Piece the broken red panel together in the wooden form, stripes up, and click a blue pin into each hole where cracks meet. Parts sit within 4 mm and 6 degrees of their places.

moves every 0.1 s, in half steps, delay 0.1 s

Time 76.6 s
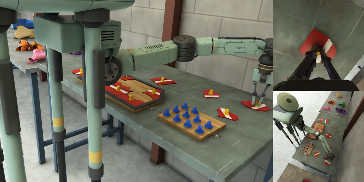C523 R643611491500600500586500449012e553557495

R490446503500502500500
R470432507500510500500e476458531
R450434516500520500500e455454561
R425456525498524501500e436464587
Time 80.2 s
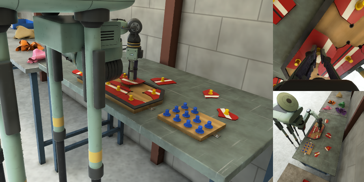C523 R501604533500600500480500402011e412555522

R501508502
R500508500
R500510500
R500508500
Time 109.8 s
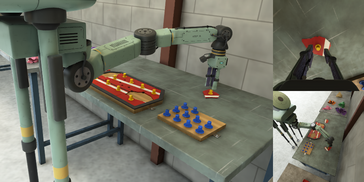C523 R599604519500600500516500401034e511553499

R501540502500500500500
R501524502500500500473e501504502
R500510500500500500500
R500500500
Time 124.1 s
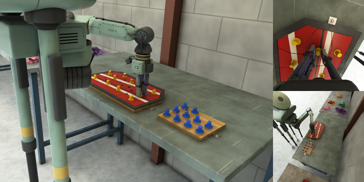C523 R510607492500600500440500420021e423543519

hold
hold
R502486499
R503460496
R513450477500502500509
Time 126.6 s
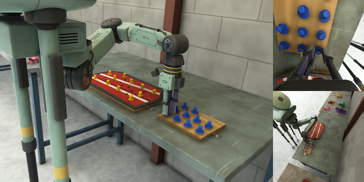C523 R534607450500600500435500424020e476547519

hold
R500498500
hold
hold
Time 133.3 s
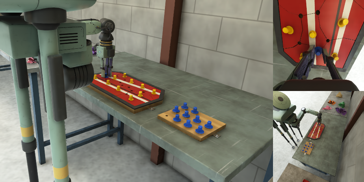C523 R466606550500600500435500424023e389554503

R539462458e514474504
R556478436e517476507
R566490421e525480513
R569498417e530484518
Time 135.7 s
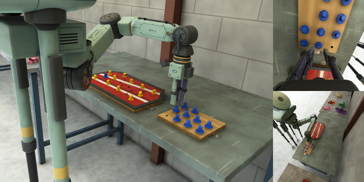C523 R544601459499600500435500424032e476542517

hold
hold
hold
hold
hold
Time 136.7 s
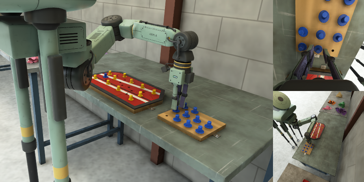C523 R545606458500600500435500424025e477544518

hold
R500500500
hold
hold
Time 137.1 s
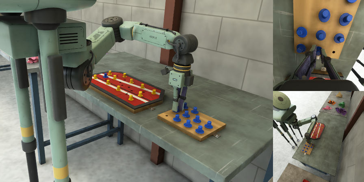C523 R545607458500600500435500424012e477545518

hold
R500472500
R497446504e488472495
R482438526
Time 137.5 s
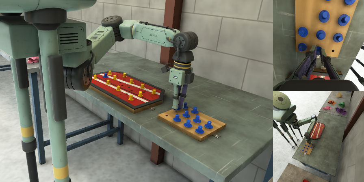C523 R545603458500600500435500424011e477544518

R465444553
R452466576e414502522
R444488590e403514523
R440500596e397520519
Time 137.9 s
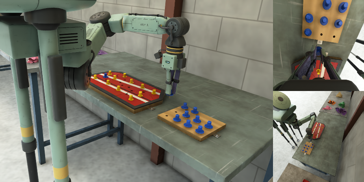C523 R537594471500600500435500424011e464541520

R439500597
R440500594
R441500593e410526501
R441502593e413520495
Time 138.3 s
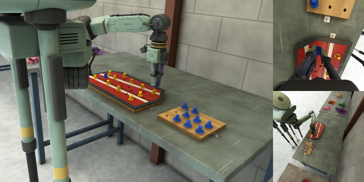C523 R523594491500600499435500424011e442547523

R440500594e413504486
R440500594e417488477
R441500593e426492476
R441500593e438510481
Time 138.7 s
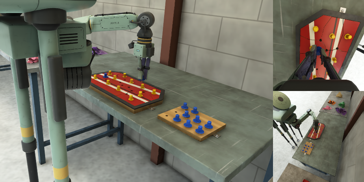C523 R510594512500600500435500424011e423549520

R441500593e445510482
R441502593e450486475
R440500594e454484475
R440498594e465500482
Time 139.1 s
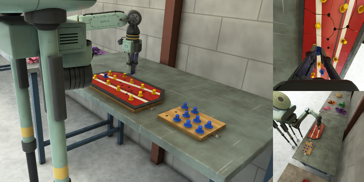C523 R497594532500600499435499424011e411549516

R440500596e474510489
R446508589e481514494
R452518579e487516498
R466532555e487520498
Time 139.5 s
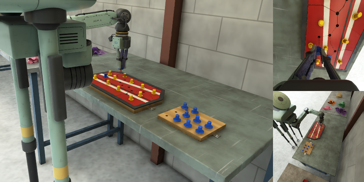C523 R484595551500600499435499424011e405550513

R482540530
R493530513
hold
hold
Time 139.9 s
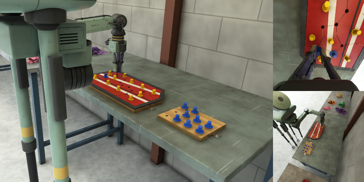C523 R480601558500600500435500424011e403555513

hold
hold
R500508500
R502518499
R502522499
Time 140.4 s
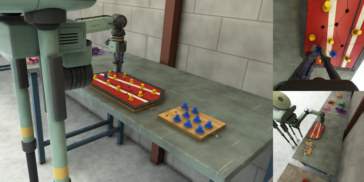C523 R480602557500600500435500424011e403555513

R500522500
R500522500
R502528499
R502528499
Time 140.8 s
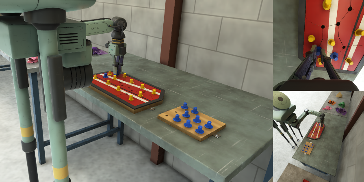C523 R480606557500600500435500424011e403557513

R503534501e495510498
hold
R501526502
R502510499
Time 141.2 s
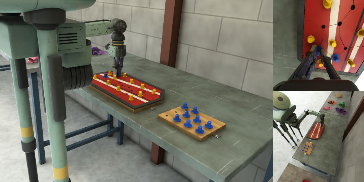C523 R480607557500600501435500424011e402557513

R502498499
R502496499
hold
hold
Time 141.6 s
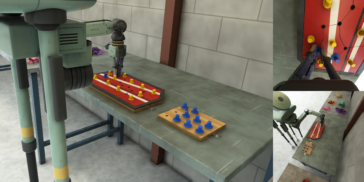C523 R480607557500600500435500424011e402558513

R500500500
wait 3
R500500500500500500512
hold
hold
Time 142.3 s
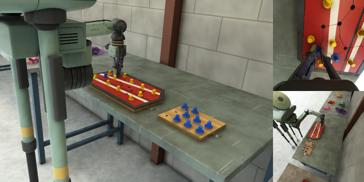C523 R480607557500600500435500424013e402558513

hold
hold
hold
R501490497
R504464495
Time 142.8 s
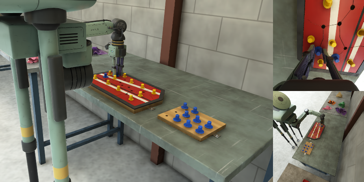C523 R480607557500600500435500424023e402558513

R516450482500500500509
R534460459499502498500e515476503
R553480437500504500500e519480506
R564492425500506500500e526486511
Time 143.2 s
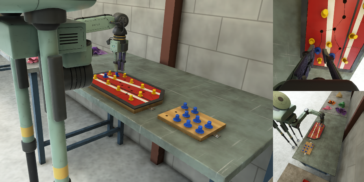C523 R484599553500600500434500425027e404554513

R567498418e533490514
R564500420500504500500e538490516
R567500418e544488517
R568500420497504499500e551488518
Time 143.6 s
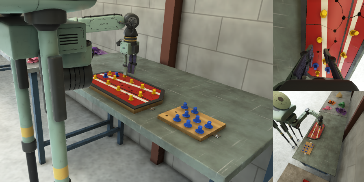C523 R498598536500600501432500427032e411551516

R569500417497506499500e558490519
R567500418e561488517
R565500419500504500500e565484515
R565500419500504500500e570482512
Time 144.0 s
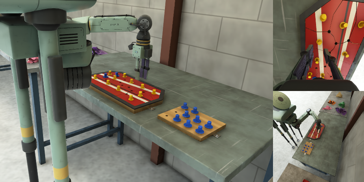C523 R513598519500600500429500429032e423548520

R567500418499504498500e578486510
R565500422499504498500e576488506
R566500421499504498500e583488503
R565500419499504498500e585484497
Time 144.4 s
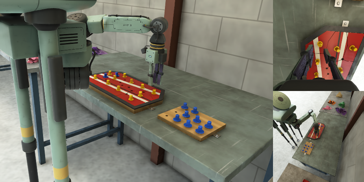C523 R527598501500600500427500431032e440544522

R565500419499504498500e589486493
R565500422500504500500e592490489
R565502422500506500500e592492484
R562502425e586490478
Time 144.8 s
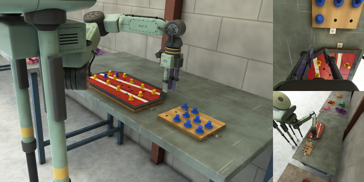C523 R541598484500600501425500434032e459541521

R556506431499504498500e577496479
R545514444499504498500e561504483
R530518463499504498500e542508489
R512510484e516504496
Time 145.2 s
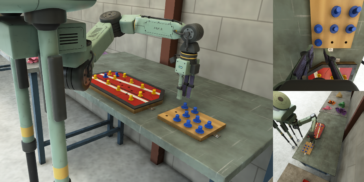C523 R553600469500600501423500436032e477540516

hold
R500500500
hold
R500508500500500500495
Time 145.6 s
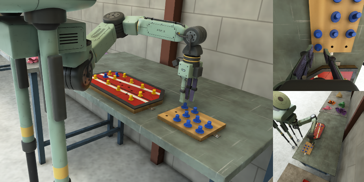C523 R555601467500600500423500437032e479540516

R501524502
R501534502500500500491
R500530500
R500518500500500500477
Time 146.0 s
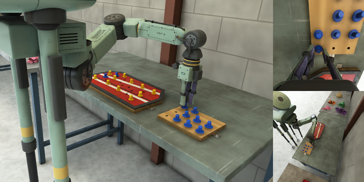C523 R555605467500600500423500437023e479543517

hold
hold
R500498500
hold
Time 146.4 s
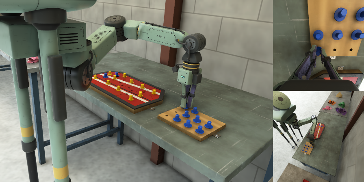C523 R555608467500600500423500437012e480544517

hold
hold
hold
hold
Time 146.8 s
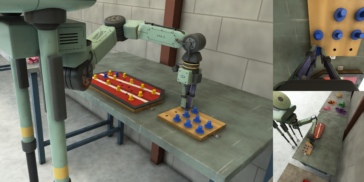C523 R555607467500600500423500437011e480544517

hold
hold
R500472500e497484495
R496444502e489470492
R476436518e472490506
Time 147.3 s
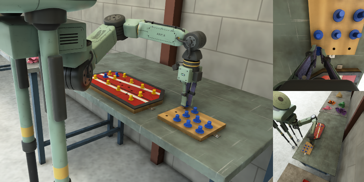C523 R555603467500600500423500437011e479543517

R455446538e451516522
R433468557e423520530
R422488565e406516528
R417498570e393508521
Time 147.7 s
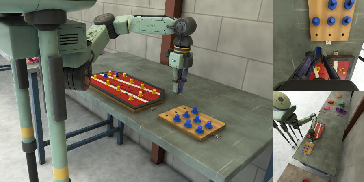C523 R544594476501600500423501437011e469543520

R416500571e389498510
R416500571e389504505
R416500571e394516501
R416502571e398524496
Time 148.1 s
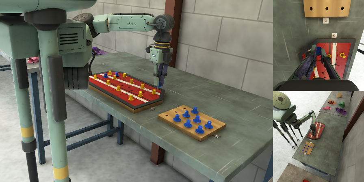C523 R526594491501600500423501437011e445544523

R418502567e403522489
R417500570e405524483
R419500569e409510474
R419500569e408498465
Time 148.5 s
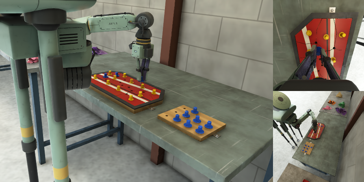C523 R508594506501600500423501437011e423550520

R416500571e409480454
R418500567e421488454
R416500571e428506459
R419500569e440514464
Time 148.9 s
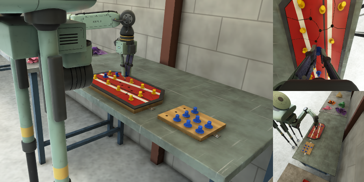C523 R490594521501600500423500437011e403548511

R418502567e447488456
R423508564e452488458
R429516559e463506470
R454532541e476522486
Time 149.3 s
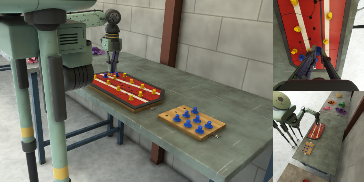C523 R473595535500600500423500437011e391549503

R476542522e485524494
R489528508
R496510502
hold
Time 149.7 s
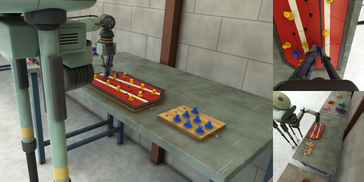C523 R468601539500600500423500437011e387553500

hold
hold
R502508499
R502518499
R500522500
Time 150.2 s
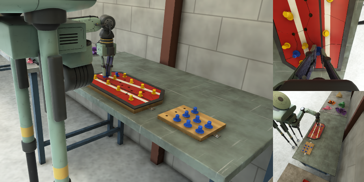C523 R468602539500600500423500437011e387553500

R500522500
R502522499
R502526499
R500526500
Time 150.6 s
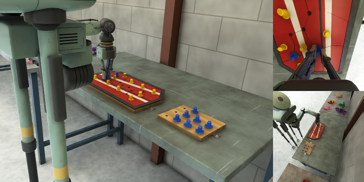C523 R468606539500600501423500437011e387556501

R501532502
hold
R503522501
R503510501e499496498
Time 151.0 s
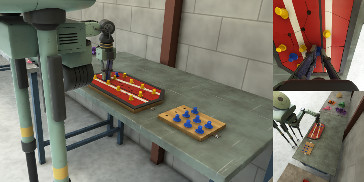C523 R468607539500600501423501437011e386557501

R502498499
R502496499
hold
hold
R500500500500500500500
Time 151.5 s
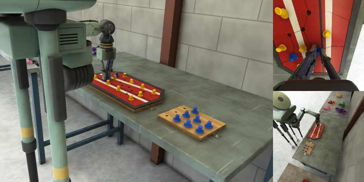C523 R468607539500600501423500437011e386556500

hold
hold
hold
R500500500500500500512
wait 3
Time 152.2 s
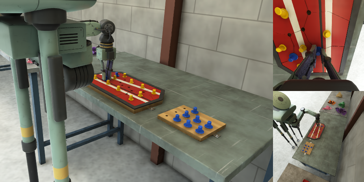C523 R468607539500600501423500437015e386556500

hold
hold
R501490497
R504464495
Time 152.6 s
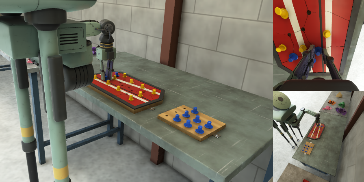C523 R468607539500600501423500437023e386556500

R516448482498500501509
R535460456e518470508
R553478430e522472511
R562492417e527478517
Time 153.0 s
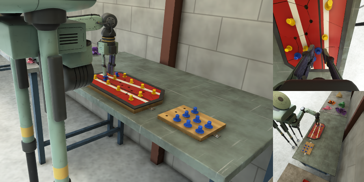C523 R471599534500600500423500437028e389551501

R565498410e535478522
R565500410e541476526
R567500409499500498500e549478528
R567500409e559474529
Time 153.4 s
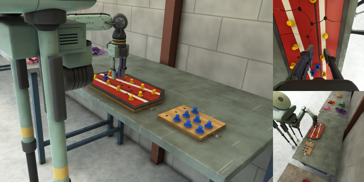C523 R485598516499600501423500437032e396546506

R567502409e568470529
R568500411e578482535
R568500411e592502544
R568500411e601498539
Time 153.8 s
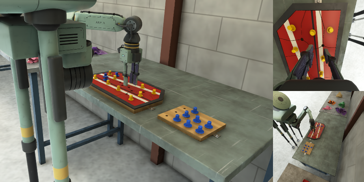C523 R499598497500600501423500437032e411540512

R566502412e610506536
R567500409e617502527
R569500408e624502519
R567500409e631508511
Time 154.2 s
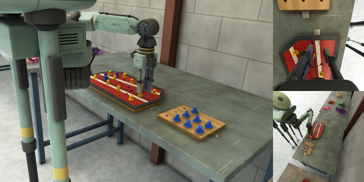C523 R514598478500600500423500437032e435540520

R567500409
R568500411e626496484
R566500412e627510479
R562502417
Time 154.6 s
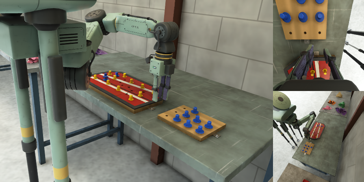C523 R529598458499600500423500437032e463540520

R554506428
R542514443
R529518461
R515512481
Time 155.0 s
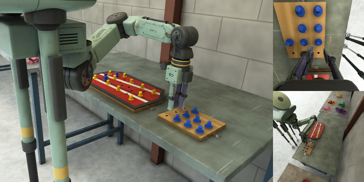C523 R540599442499600500423500437032e485540513

hold
hold
R501500502
R501508502500502500495
